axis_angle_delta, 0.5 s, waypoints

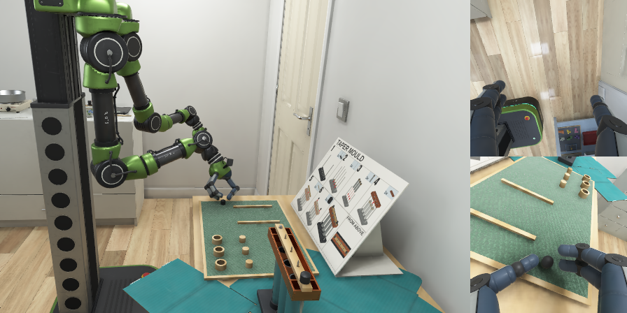R 462 -238 851, 5 -75 -66, -89 -33 31, 26, tips 0 -22 130, 12 21 130, -12 21 130. L 441 594 749, 1 0 -100, 96 -28 1, 126, tips 0 75 145, 12 -74 147, -12 -74 147. Base. Camera 278 -1360 1407, 18 93 -33, 98 -17 5

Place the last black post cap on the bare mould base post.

right position: 0.0 -0.5 -1.6; rotation: 0.39 -0.50 0.77 0.1; gripper: 2.6; thumb: 0.0 -0.1 0.0; index: 0.0 -0.1 0.0; middle: 0.0 0.0 0.0
left position: 0.0 0.0 0.0; rotation: 0.88 0.48 0.01 0.1
base: 0.0 0.0 0.0
